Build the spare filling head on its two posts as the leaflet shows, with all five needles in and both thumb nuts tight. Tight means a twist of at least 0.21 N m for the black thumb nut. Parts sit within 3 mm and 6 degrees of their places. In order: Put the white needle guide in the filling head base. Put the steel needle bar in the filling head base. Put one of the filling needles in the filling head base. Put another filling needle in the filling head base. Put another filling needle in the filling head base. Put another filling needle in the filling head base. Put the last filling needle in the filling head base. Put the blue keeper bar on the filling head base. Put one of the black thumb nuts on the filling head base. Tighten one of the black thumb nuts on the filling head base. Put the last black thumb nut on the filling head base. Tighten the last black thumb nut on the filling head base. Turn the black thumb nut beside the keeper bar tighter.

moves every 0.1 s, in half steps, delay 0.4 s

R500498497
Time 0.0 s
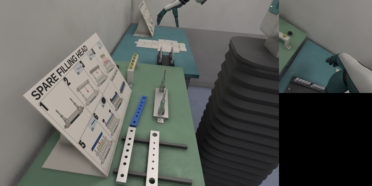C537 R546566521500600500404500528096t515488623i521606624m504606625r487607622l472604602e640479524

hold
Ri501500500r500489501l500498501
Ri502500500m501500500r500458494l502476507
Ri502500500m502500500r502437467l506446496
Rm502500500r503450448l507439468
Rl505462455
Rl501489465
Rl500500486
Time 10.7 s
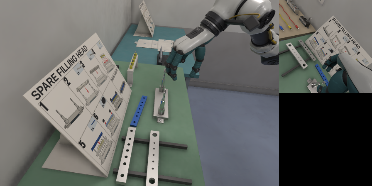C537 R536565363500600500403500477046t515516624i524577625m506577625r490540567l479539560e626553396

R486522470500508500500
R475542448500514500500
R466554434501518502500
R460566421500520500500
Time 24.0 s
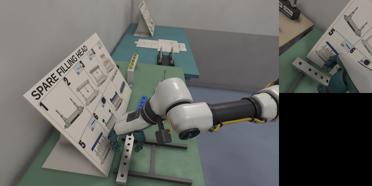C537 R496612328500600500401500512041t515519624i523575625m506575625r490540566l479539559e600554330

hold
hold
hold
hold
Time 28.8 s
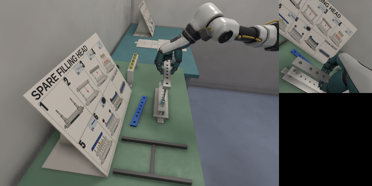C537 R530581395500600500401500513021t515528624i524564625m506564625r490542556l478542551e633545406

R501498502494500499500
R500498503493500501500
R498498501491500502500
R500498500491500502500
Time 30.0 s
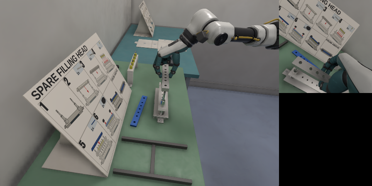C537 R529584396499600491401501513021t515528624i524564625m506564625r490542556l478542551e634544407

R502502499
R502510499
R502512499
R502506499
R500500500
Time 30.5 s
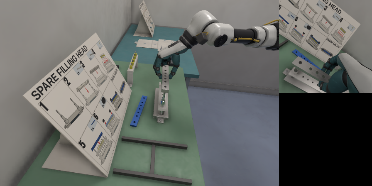C537 R529585396499600491401500513021t515527624i524564625m506564625r490542556l478542551e634544407

R500498503
R502498499
R506500495i499495499m500495498r500501500
R505500496
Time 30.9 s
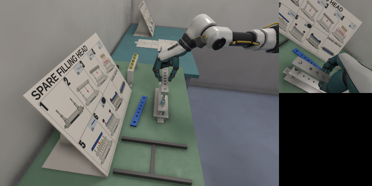C537 R529588396499600491401500513021t515527624i524564625m506564625r490542556l478542551e634546406

R502500499
hold
R502500499
hold
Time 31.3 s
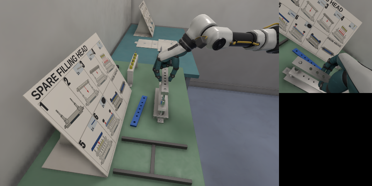C537 R529588396499600491401500513021t515528624i524564625m506564625r490543556l478542551e634546406

hold
R500498497
R498498494501500502500
R499500496
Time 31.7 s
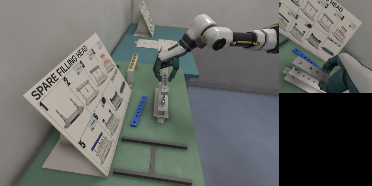C537 R529588396499600491401500513021t515528624i524564626m506564625r490543556l478542551e634546406

R503500497
R504500499
R504500499
R506500501
R508502501
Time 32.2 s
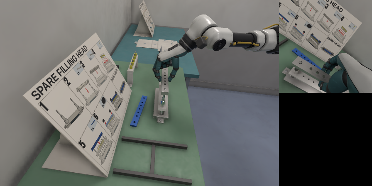C537 R529588396498600492401499513021t515528624i524564626m506564625r490543556l478542551e634546406

R504502499
R500502497i499493498
hold
hold
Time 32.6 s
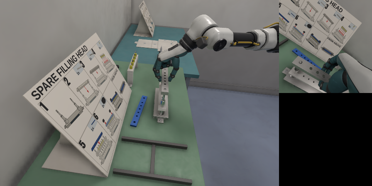C537 R529588396498600492401499512021t515529624i524565626m507565625r490543556l478542551e635545407

R500500500
R498498501500500500500
hold
R502500499
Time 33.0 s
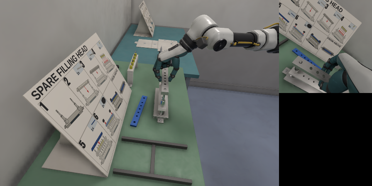C537 R529588396498600492401499513021t515528624i524565625m507565625r490543556l478542551e635546406

R505500496
R506500495
R506502495
R506502495
R502494496
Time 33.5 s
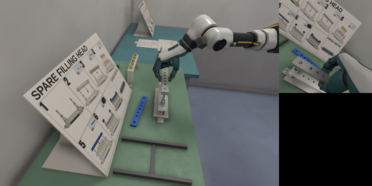C537 R529588396498600492401499513021t515528624i524564625m506564625r490543556l478542551e635546406

R502490499
R500490500
hold
hold
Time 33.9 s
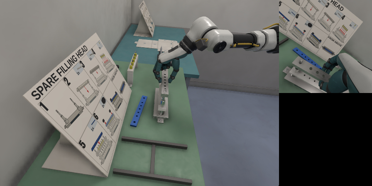C537 R530589396499600492401500513021t515529624i524565626m506565626r490543556l478542551e635546406

hold
hold
hold
R502508499
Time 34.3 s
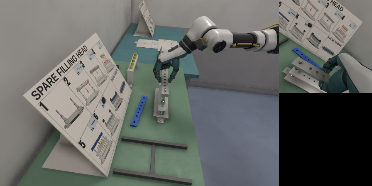C537 R529589396498600492401499513022t515528624i524565626m507565626r490543556l478542551e635546406

R503524500497500500500
R503534500
R503528500497502500500
R502516499
R502502499
hold
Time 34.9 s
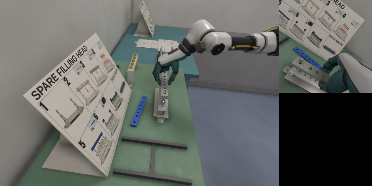C537 R529594396499600490401500513022t515528624i524565626m507565626r490543556l478542551e635549404

hold
R502498499t500506498i500496499m500497499
R502496499500502500500t500499500i500499500m500499500
Rt500498500i500502500m500502500
R502494499500500500500t500496500i500505500m500505500
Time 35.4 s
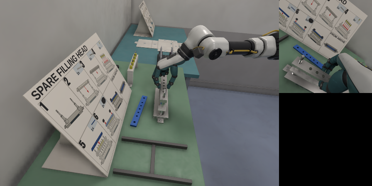C537 R529597396499599490401500513022t515528624i524565626m507565626r490543556l478542551e635551403

R503486497500498500500t500494500i500508500m500508500r500499502l500499501
R503472497t500495500i500506500m500506500r500500504l500499503
R503452497t500498500r500499504l500499503
R502434499r500497504l501498506
R502428499m500499500r500497504
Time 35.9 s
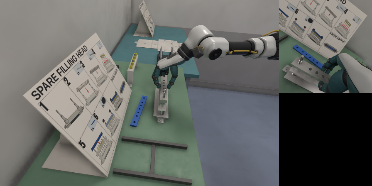C537 R529596396498599490401500514029t515524624i524568626m507568626r490543556l478542551e635551403

R502432499l500500503
R502446499r500500502l500500502
R502462496r500500502
R502480496
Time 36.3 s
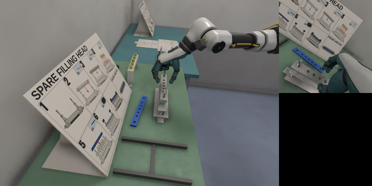C537 R529587396498599490401500513037t515521624i524573626m507573626r490540562l478539556e635543408

hold
Rr500501501
hold
hold
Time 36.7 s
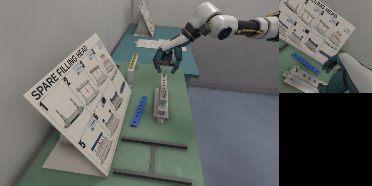C537 R529578396498599490401500513036t515521624i524573626m507572626r490539565l478539559e634536412

R502496499
hold
B499497501
B498493502
B496488503
B494483504
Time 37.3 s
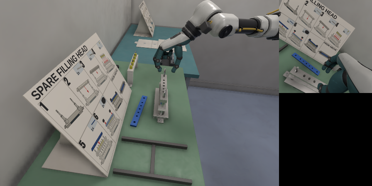C537 R529577396498599490401500513036t515521624i524573626m507572626r490540566l478539559e634536412

B492478506
B491473507
B490469508
B489467509
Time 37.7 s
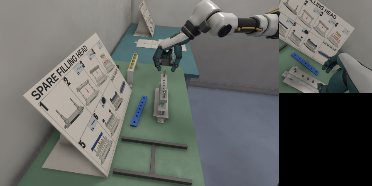C537 R529577398499599490401500513036t515521624i524573626m507572626r490540566l478539559e634536417

B488464510
B487462510
B487460510
B487460511
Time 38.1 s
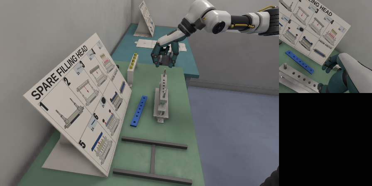C537 R527577408499599490401500510036t515521624i524573626m507572626r490540566l478539559e632536429

B487460511
B487461510
B488462510
B488465509
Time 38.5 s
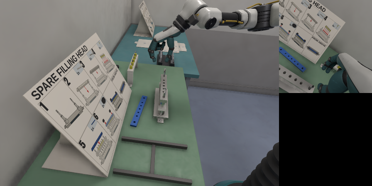C537 R525577421499599490400500507036t515521624i524573626m507572626r490540566l478539559e628536445

B489468508
B490471508
B492474507
B493479506
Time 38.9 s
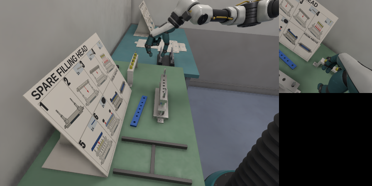C537 R522577434499599489400500504036t515521624i524573626m507572626r490540566l478539559e624536461

B495484504
B496489503
B498494502
hold
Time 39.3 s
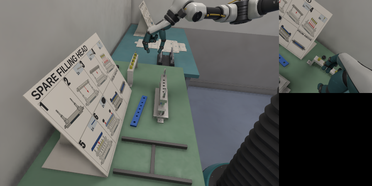C537 R520577443500599490400500502036t515521624i524573626m507572626r490540566l478539559e622536471

hold
hold
hold
hold
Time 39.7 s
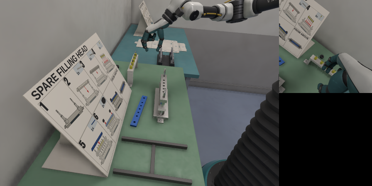C537 R519577446500599489400500501036t515521624i524573626m507572626r490540566l478539559e621536474

hold
hold
hold
R485500492503502500500t500504500i500496500m500496500
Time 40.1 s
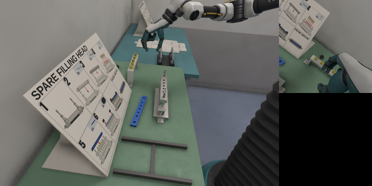C537 R518577445500599490400500501036t515521624i524573626m507572626r490540566l478539559e621536474

R464506485506506501500t500505499i500497499m500497499
R439514470507508499500t500503500i500496500m500497500
R421520462510510499500t500504499m500497499
R410524455512510498500t499500500i499500500m500499500
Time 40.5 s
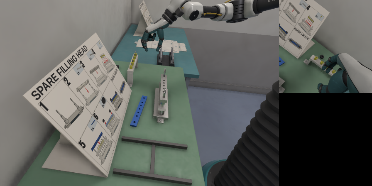C537 R518577446500599490400500501036t515521624i524573626m507572626r490540566l478539559e620538472

R412524457513512500500i499500500
R435526466510508499500t500499501i500500499
R465528480i501500500m500501500
R489520493504502502500
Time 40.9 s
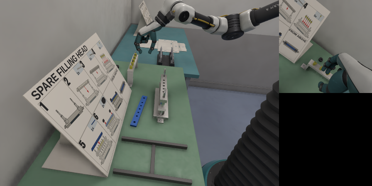C537 R506581441500600494400500507026t515526624i524568626m507567625r490540566l478539559e605554446

R500508500
hold
hold
hold
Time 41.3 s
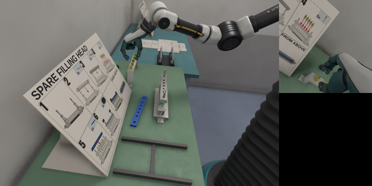C537 R494587435501600499401501511028t515525625i524569625m507568625r490540566l478539559e597554431

R503504500
R504516502
R504528502
R503532500
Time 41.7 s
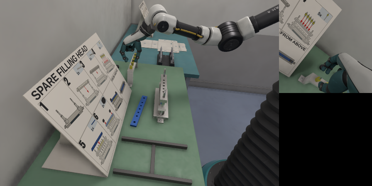C537 R494588435500600500401500512028t515526625i524569625m507568625r490540566l478539559e597554430

R504528499
R504520499
R504510499
hold
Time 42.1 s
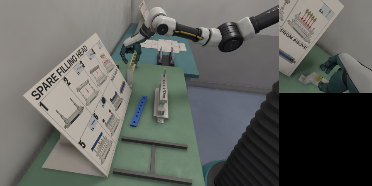C537 R494592435500600500401500512028t515526625i524569625m507568625r490540566l478539559e598555430

R503496497
hold
hold
Rt500506500i500495500m500495500
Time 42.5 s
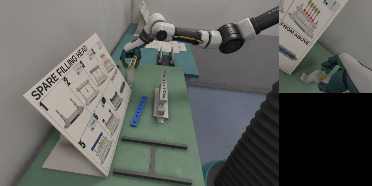C537 R494596436500600500401500512028t515526625i524569625m507568625r490540566l478539559e598556429

hold
Rt500506500i500495500m500495500
Rt500505500i500495500m500495500
Rt500505500i500495500m500495500
Rt500505500i500495500m500495500
Rt500501500i499495500m500495500
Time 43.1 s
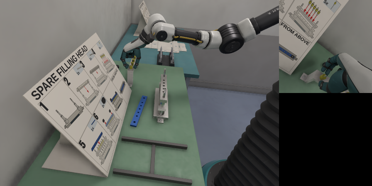C537 R494596435500600500401500512019t515531625i524564625m507564625r490540566l478539559e598556429

Ri499495500m500495500
Rt500504499i499499500m500499500
Rt501510497i500499499m499499499r500500499
Rt501515495i499497498m499498498r500500497l501500497
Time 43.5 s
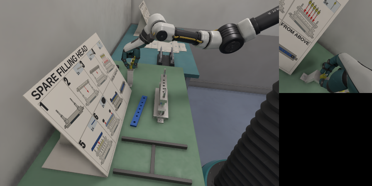C537 R494596435500600500401500512009t515535625i524559626m507558625r490540566l478539559e598556429

Rt501515495i499494497m499495497
R502486499t501512496r500500497
R502470499r500500497l501500498
R502446499l501500498
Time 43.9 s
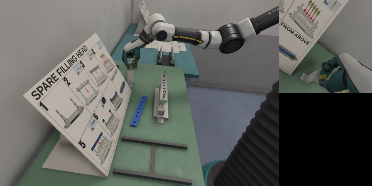C537 R494596435500600500401500512007t515535625i524558626m506557626r490540565l479539559e598556429

R503422500i499494498r500500497l500500498
R504404499r500500497l500500498
R506396498
R515408480r500501498l500501498
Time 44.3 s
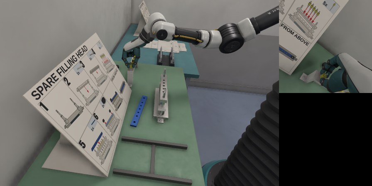C537 R494593435500600500401500512006t515537624i524558625m506557625r490540561l479539556e598555430

R531428456500502500500
R546452430
R556474414t500511497r499501499l500501499
R562490406
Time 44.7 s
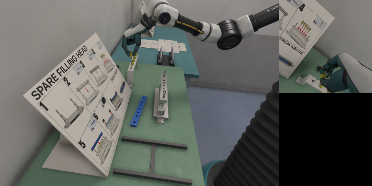C537 R494575435500600500401500512005t515537624i524558625m506557625r491540559l479539553e595551432

R564494402
R564494402r500501499l500501499
R563494403
R563494403
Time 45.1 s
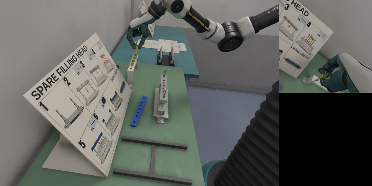C537 R503567422499600500401499513005t515537624i524558625m506557625r490541557l479541552e599557426

R563492403
R561502410
R552516422
R539528444
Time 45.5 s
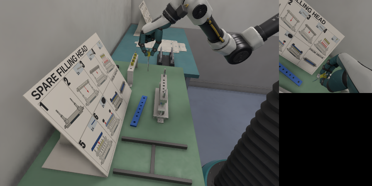C537 R515566403499600500401499513005t515537624i524558625m506557625r490542556l478542551e604565411

R521532469
R507526489
R503514497
hold
